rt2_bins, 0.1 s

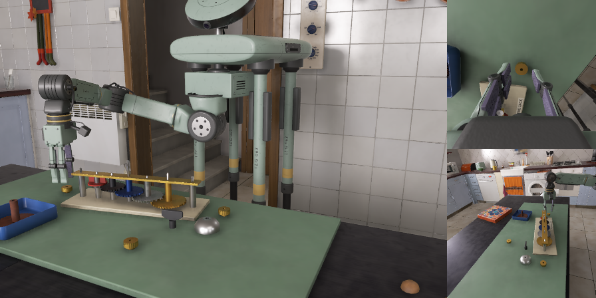R 672 -167 69, 0 0 -100, -88 -48 0, 41. Base. Camera 1258 811 395, -79 -57 -24, -58 81 0

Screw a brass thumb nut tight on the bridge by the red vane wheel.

0 128 128 126 128 128 128 167 128 128 128
